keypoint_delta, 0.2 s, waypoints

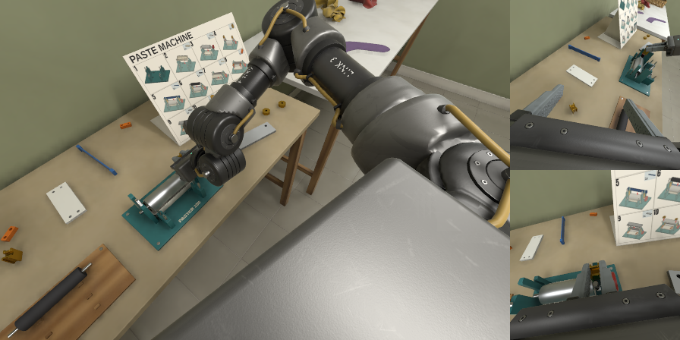R -204 483 388, -66 54 52, 61 -1 79, 17. L -564 405 106, 27 57 78, 95 0 -32, 110. Base. Camera 1394, 0 81 58, 100 0 0

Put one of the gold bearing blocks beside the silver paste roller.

R500505500509500512489500486 L500500500 B500500500
